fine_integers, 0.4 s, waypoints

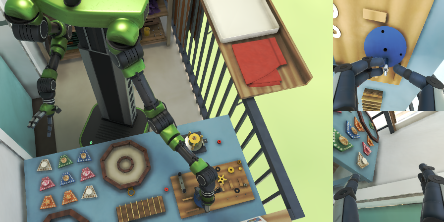R 392 -169 153, 99 7 -15, 16 -26 95, 126, tips 0 -75 146, 12 74 147, -12 74 147. L 487 714 48, 1 -12 -99, 82 56 -6, 18, tips 0 18 129, 12 -17 131, -12 -17 131. Base. Camera 851 584 1674, -44 -9 -89, -27 96 3
39164,-16857,15315,14976,12241,13625,12610,0,-7490,14557,1152,7373,14670,-1152,7372,14670,48729,71362,4805,14297,27208,-1526,1789,0,1786,12938,1152,-1720,13051,-1151,-1706,13056,0,0,0

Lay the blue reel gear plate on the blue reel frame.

39179,-16839,15311,14991,12237,13631,12610,0,-7483,14560,1152,7360,14675,-1151,7360,14675,48758,71054,2442,14300,27204,-1489,1772,0,1791,12933,1151,-1727,13043,-1152,-1714,13048,-9,15,-2
